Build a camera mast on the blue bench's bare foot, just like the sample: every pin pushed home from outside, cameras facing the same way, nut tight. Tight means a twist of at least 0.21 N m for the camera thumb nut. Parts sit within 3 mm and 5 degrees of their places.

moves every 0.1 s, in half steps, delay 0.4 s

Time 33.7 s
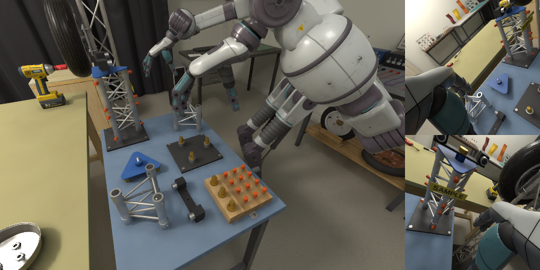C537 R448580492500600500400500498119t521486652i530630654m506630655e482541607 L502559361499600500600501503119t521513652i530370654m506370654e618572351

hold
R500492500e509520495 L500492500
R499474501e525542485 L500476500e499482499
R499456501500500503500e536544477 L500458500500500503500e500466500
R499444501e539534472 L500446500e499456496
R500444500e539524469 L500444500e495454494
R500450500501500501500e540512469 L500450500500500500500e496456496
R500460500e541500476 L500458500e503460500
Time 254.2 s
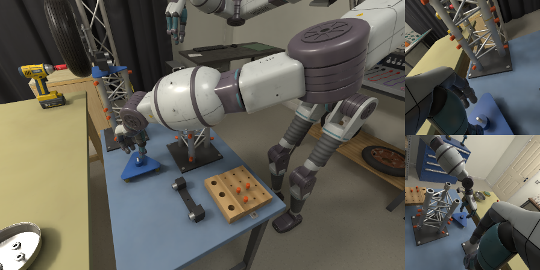C537 R475538484501600499458500409011t522536653i523581655m508554592e554522586 L433621388500600501583500444046t522475653i533409655m509409654e553526337

hold
L500512500
L500528500
R500502500 L500540502
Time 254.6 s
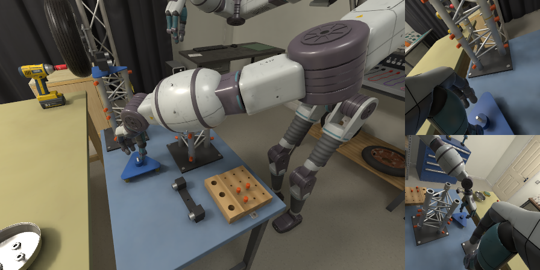C537 R475538484501600499458500409011t522536653i523581655m508554592e554522586 L433621388500600500583500444046t522475653i533409655m509409654e553527337

L500542500
L500540500
L500532500
L500518500
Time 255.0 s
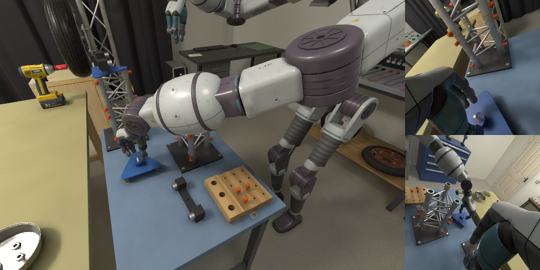C537 R475538484501600499458500409011t522536653i523581655m508554592e554522586 L433625388500600501583500444046t522475653i533409655m509409654e553528339

hold
hold
hold
L500506500t500496500i500503500m500503500
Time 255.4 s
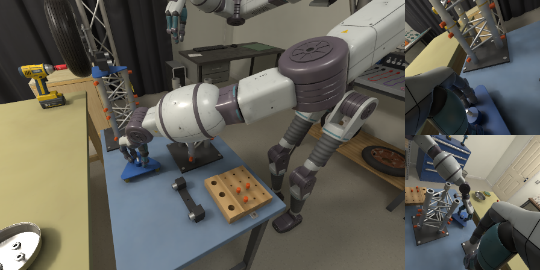C537 R475538484501600499458500409011t522536653i523581655m508554592e554522586 L433632388500600501583500444046t522476653i533409655m509409654e554534344

Lt500495500i500505500m500505500
hold
L500508500t500495500i500505500m500505500
Lt500495500i500505500m500505500
L500508500502498502500i500505500m500505500
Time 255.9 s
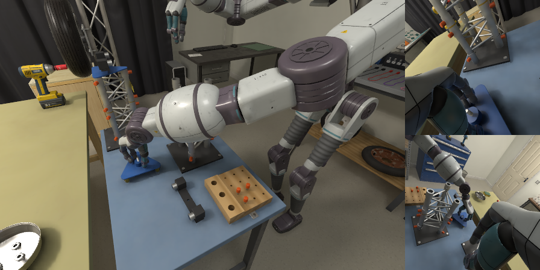C537 R475538484501600499458500409011t522536653i523581655m508554592e554522586 L433632388500600500583500444043t522475653i533411655m509411654e553534345

Lt500494500i500505500m500505500
L500508500t500493499i500505500m500505500
Lt500493499i500505500m500505500
Lt500492499i500505500m500505500
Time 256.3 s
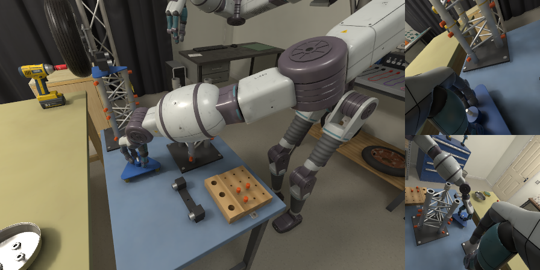C537 R475538484501600499458500409011t522536653i523581655m508554592e554522586 L433632388500600500583500444036t521473654i533416655m509416654e553534345

Li500501500m500499500
Lt500499500i500501500m500501500
Lt501489498i499505499m500505498
Lt502479495i499511497m499511496
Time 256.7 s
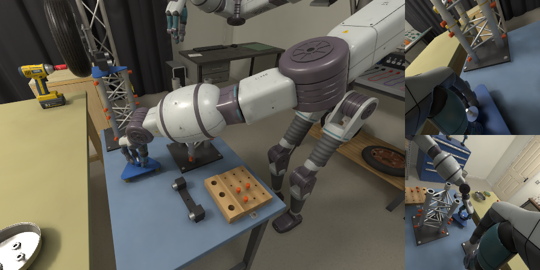C537 R475538484501600499458500409011t522536653i523581655m508554592e554522586 L433632388500600501583501445027t521469653i534422655m509422655e554534344

Lt503471491i498515495m499514494
hold
Lt503471491i498515495m500514494
L500504500
L500484500500502500500
L502458500i497514495e499468471
L500424498500498500500e497446455
L502404498500496500500e500438447
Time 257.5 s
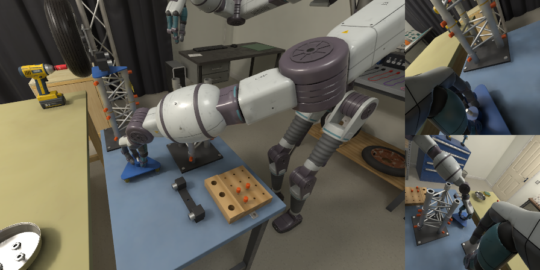C537 R475538484501600499458500409011t522536653i523581655m508554592e554522586 L433632387499600501583501445022t521466653i534424655m509424654e554534344

L510400500502494498500e505436444
L514394498502494498500e507432444
L516392499502494498500e511430447
L520396499502494498500e512434449
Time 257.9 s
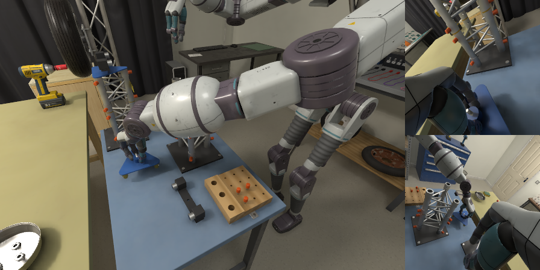C537 R474537484501600499458500409011t522536653i523581655m508554592e554522586 L433624387500600500583501445022t522466653i535424655m510424654e553528338

L527398498502492498500e516436452
L529394499502492498500e517434454
L532392501502492498500e519434456
L538402504503490496500e520440461
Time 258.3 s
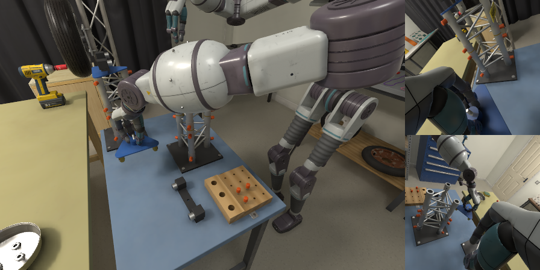C537 R475538484501600499458500409011t522536653i523581655m508554592e554522586 L436599387500600501586501449022t522466653i535424655m510424654e556510323

L540400504503488496500e524440463
L543398507502488498500e526438466
L550406514500488498500e525442468
L554410519500486498500e523446473
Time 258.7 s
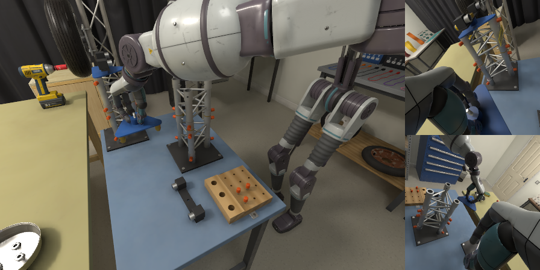C537 R475538484501600499458500409011t522536653i523581655m508554592e554522586 L442579387500600502588501453022t522466653i535424655m510424654e559499315

L557412525502484498500e522448477
L561416534502482498500e519450483
L568430541500482498500e514456490
L571438550498482500500e507458497
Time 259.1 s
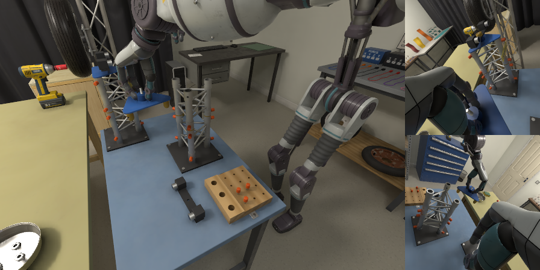C537 R475538484501600499458500409011t522536653i523581655m508554592e554522586 L452559389501600503592501462022t522466653i535424655m510424654e565486307

L574450558496482499500e497460506
L575470563496482497500e488470514
L571494562496484497500e480484521
L564520557496486499500e476498524
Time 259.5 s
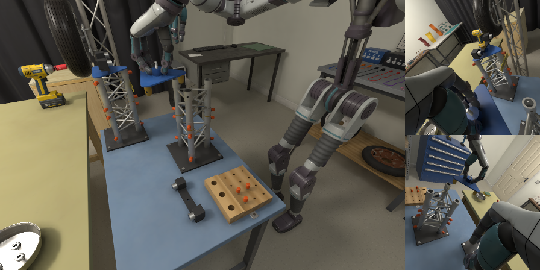C537 R475538483501600499458500409011t522536653i523581655m508554592e554522586 L466542396500600505597501474022t522466653i535424655m510424654e570476303

L542544539496490499500e476514521
L519552519e484524514
L505548507e491524507
L502536500
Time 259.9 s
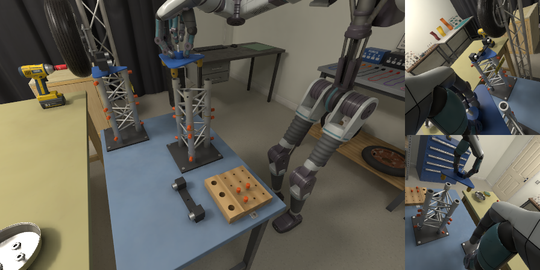C537 R475538484501600499458500409011t522536653i523581655m508554592e554522586 L482535409500600502599500488022t522466653i535424655m510424654e568470305

L500518498
hold
hold
Lt504471491
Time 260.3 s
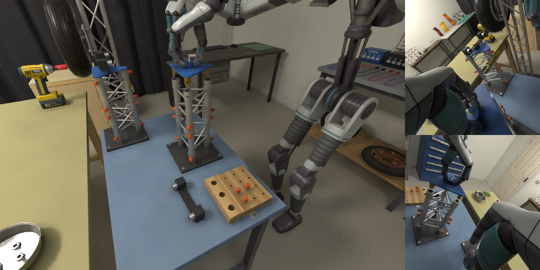C537 R475538484501600499458500409011t522536653i523581655m508554592e554522586 L488547414500600501600500492022t522466653i535424655m510424654e565475308

hold
L500500502
L499500504498498500500
L500502502
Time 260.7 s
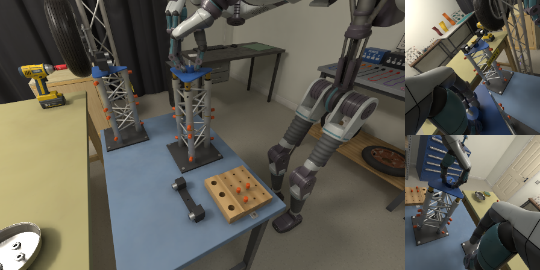C537 R475538484501600499458500409011t522536653i523581655m508554592e554522586 L488548414500600501600500492022t522466653i535424655m510424654e565476308

L500502502
L500510500
L500516500
hold
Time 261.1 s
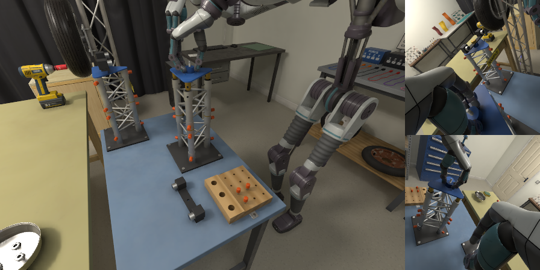C537 R475538483501600499458500409011t522536653i523581655m508554592e554522586 L488549414500600500600500493022t522466653i535424655m510424654e564476309

L500502500
hold
hold
hold
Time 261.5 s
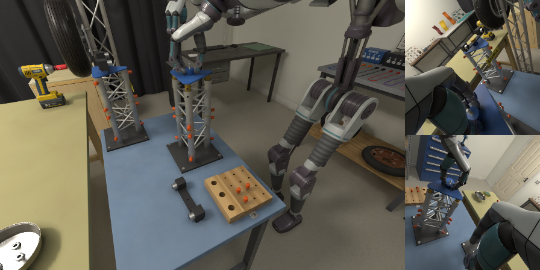C537 R475538484501600499458500409011t522536653i523581655m508554592e554522586 L488551414500600500600500493022t522466653i535424655m510424654e564477309

hold
hold
hold
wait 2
L502506500
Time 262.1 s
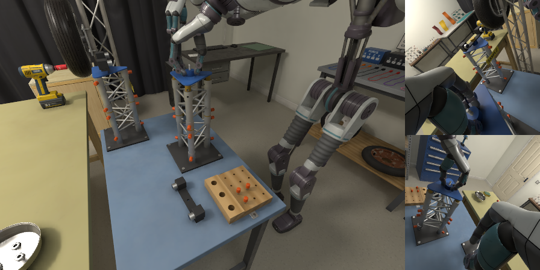C537 R475538484501600499458500409011t522536653i523581655m508554592e554522586 L488551414500600500600500493022t522466653i535424655m510424654e564478309

L502514500
L500518500502500500500
L500518500
L500516500502500498500e502506500
L500510500
hold
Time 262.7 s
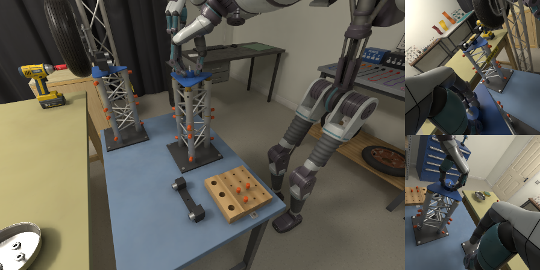C537 R475538484501600499458500409011t522536653i523581655m508554592e554522586 L488553414500600500600500493022t522466653i535424655m510424654e564479309

hold
hold
hold
hold
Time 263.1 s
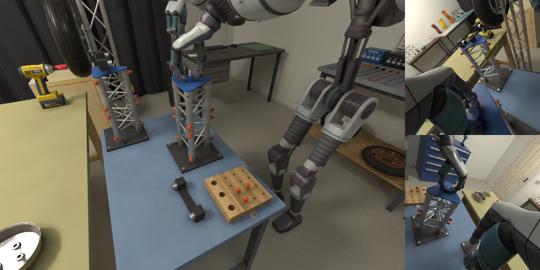C537 R475537484501600499458500409011t522536653i523581655m508554592e554522586 L488556414501600501600499493022t522466653i535424655m510424654e564481309

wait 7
L502502502t502485497i498507498m499507498
Lt500501500i500501500m500501500
Li500499500m500499500
L500502500
Lt500500499i500499500m500499500
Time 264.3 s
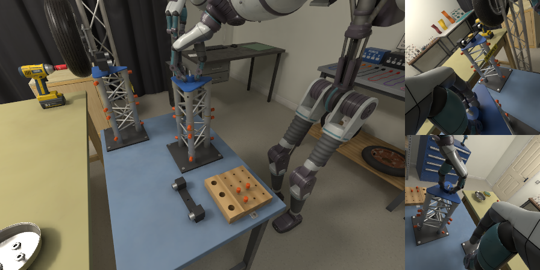C537 R475538484501600499458500409011t522536653i523581655m508554592e554522586 L488557414501600501600499493022t522466653i535424655m510424654e564481309

Lt500501500i500498500m500499500
Lt500504500i500494500m500495500
Lt500508500i500487499m500488499
Lt500509500i500484499m500483499
Lt500507500i499484500
Lt500505500i499495500m500496500
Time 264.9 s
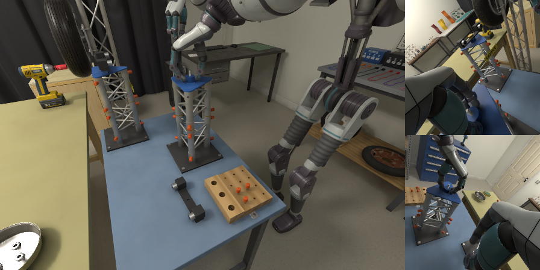C537 R475538484501600499458500409011t522536653i523581655m508554592e554522586 L488557414501600501600499493028t522470653i535421655m509421655e564481309

Li499502501m500502501
L500490500t500498500i500503500m500502501
L502470500t500495500i500499500m500499500
L500452500t500489499i500501500m500501499
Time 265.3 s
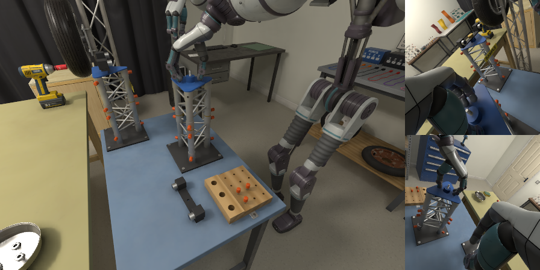C537 R475538484501600499458500409011t522536653i523581655m508554592e554522586 L488557414501600501600499493053t521478653i534404654m509405654e564481309

L498444500t501485498i499504500m499504499e502462498
L500450500t500501500i500503500m500502500e502464498
L500460500e502474498
L500474500m500499501
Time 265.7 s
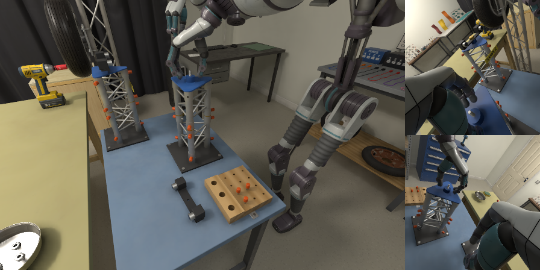C537 R475538484501600499458500409011t522536653i523581655m508554592e554522586 L488552415501600501600499493049t522476653i534406654m509407654e564480308

hold
hold
L498500500
hold
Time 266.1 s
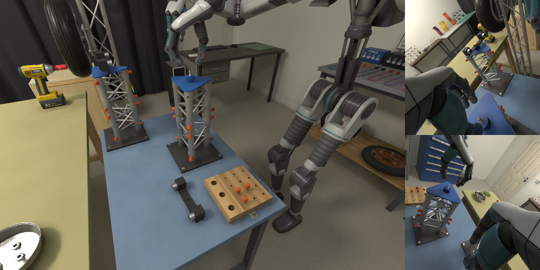C537 R475538484501600499458500409011t522536653i523581655m508554592e554522586 L488542415501600501600499493045t521474653i534409654m509409654e565472308

L500500500t500501501i500498501m500501500
Lt500509502i498488503m499510496
Lt500521502i495477502m498526475
Lt500532499i492469499m499535452
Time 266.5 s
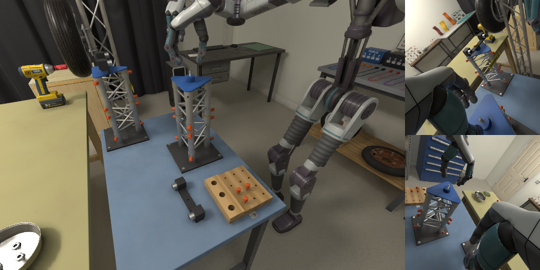C537 R475538484501600499458500409011t522536653i523581655m508554592e554522586 L488542414501600501600499493046t521475653i534409654m509409654e565472308

Lt501526498i491477497m501525446
Lt500519497i492484496m501510465
Lt500509498m501502488
Lm500500496
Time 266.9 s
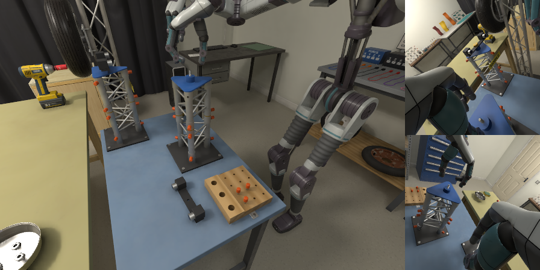C537 R475538484501600499458500409011t522536653i523581655m508554592e554522586 L488542414501600501600499493058t521489655i531392657m507428640e565472308

hold
hold
L514502490496500501500t500497501i500504501m500500499
L529506480491498503500t500494501i500507501
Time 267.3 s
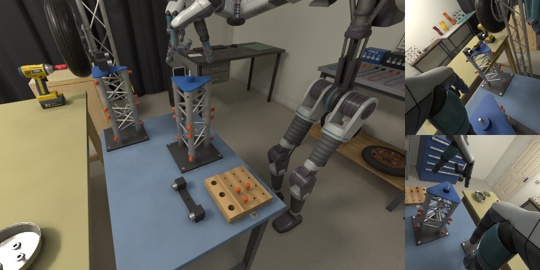C537 R475538484501600499458500409011t522536653i523581655m508554592e554522586 L488542414501600501600499493084t521513652i522372653m508446596e565472308

L543510472487496504500t500491501i500509501
L550514466483494505500t500489500i500508499e514486490
L553522462479492505500t500489500i500505498
L553530462475490502500t500489500
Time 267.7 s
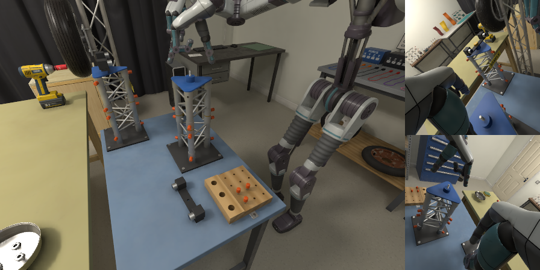C537 R475538484501600499458500409011t522536653i523581655m508554592e554522586 L491542412500600498600500493078t521511653i522378655m508446593e566472307

L549540461474490500500t500489500i500503499
L541544460474490500500t500489500i500506500e488498510
L537548459476488498500t500489500i500510500e486502514
L535550457476488498500t500489500i500511500e486510514
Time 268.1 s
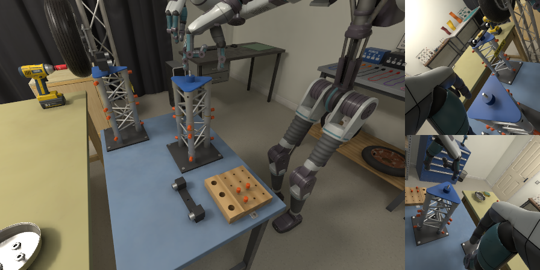C537 R475538484501600499458500409011t522536653i523581655m508554592e554522586 L501546405497599486600503498062t522499653i522388655m508446593e569470305

L531552456478490497500t500490500i500511500e488516510
L529554456481490495500t500491500i500511500e489520508
L528556454481488495500t500491500i501511500e489522508
L526556453483488495500t500491500i501511500e493524507
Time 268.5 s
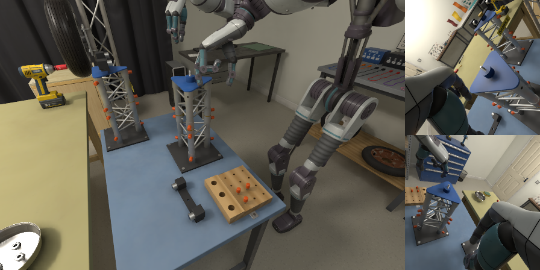C537 R475538484501600499458500409011t522536653i523581655m508554592e554522586 L510556395499595469600503506045t522486653i522396654m508446593e567471306

L522554453484490497500t500491500i501511500e497526504
L522556453485490495500t500491500i500504500e498528502
L522556453486488496500t500497500i500504500e498530500
L518554450486488496500t500497500i500503500e502528498
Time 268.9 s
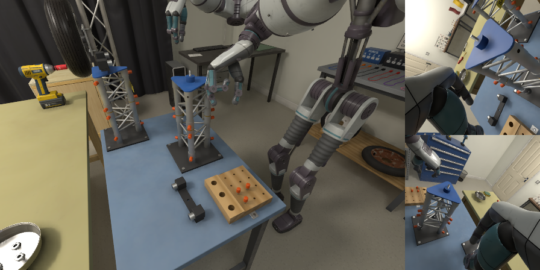C537 R475538484501600499458500409011t522536653i523581655m508554592e554522586 L517568384504590456599502514027t522475653i522409655m508446593e566476307

L518556450488490496500t500499499m500500499e505530495
L518554452488490496500t500491498i501510498m500500497e505530495
L520558453490490496500t500499500i500501500m501500500e505534495
L516556452490490496500t500496499i500504499m500500499e507530495
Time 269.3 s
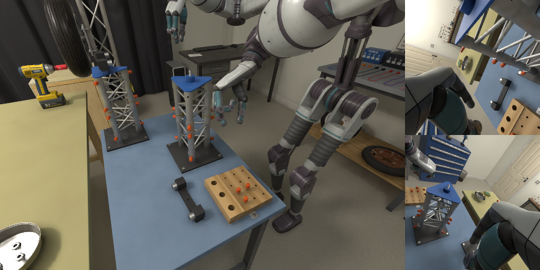C537 R475538484501600499458500409011t522536653i523581655m508554592e554522586 L522581372512584446597500523014t522466653i523417655m508446593e566483307

L516558452490490496500t500504501i500496501m500500502e509532495
L514558454492492497500t500502501i500498501e509532495
L514560454492492497500e509532495
L514560454492490497500e509534497
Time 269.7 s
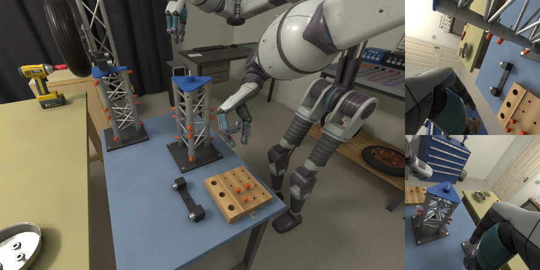C537 R475538484501600499458500409011t522536653i523581655m508554592e554522586 L526592362518580442596500529007t522462652i524422654m509446592e567488306

L511560457494492499500e506534501
L512566461494492497500e506538503
L509562469494492497500e503540507
L504556476496494499500e500536510
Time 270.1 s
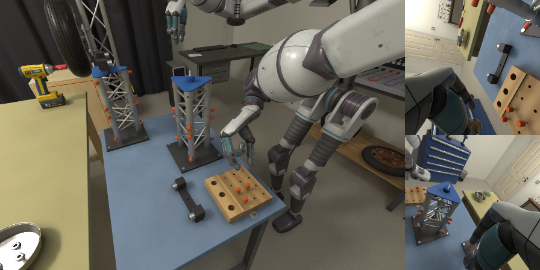C537 R475538484501600499458500409011t522536653i523581655m508554592e554522586 L529605352524575439593499536011t521464653i523420655m509446593e569496305

L504554488498496500500e498534512
L501544494498498500500e496530512
L498536498e496524512
L500534500
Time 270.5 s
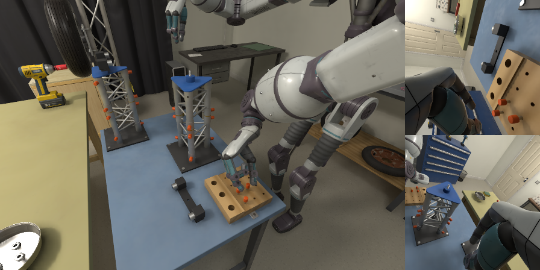C537 R475538484501600499458500409011t522536653i523581655m508554592e554522586 L532620343531572437590499543011t521464653i523420655m509446593e570506306

L500526500
L500522500
L500512502
hold
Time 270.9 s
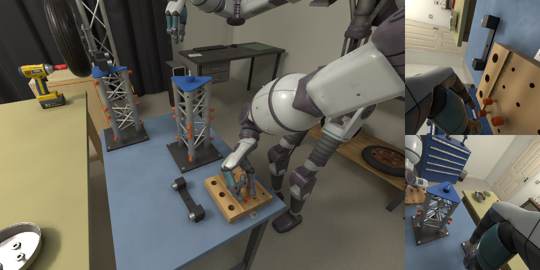C537 R475538484501600499458500409011t522536653i523581655m508554592e554522586 L532628342532571437590499544011t521464653i523420655m509446593e569510308

hold
hold
L502500498500500502500t500497500i500503500
Lt500494500i500506500
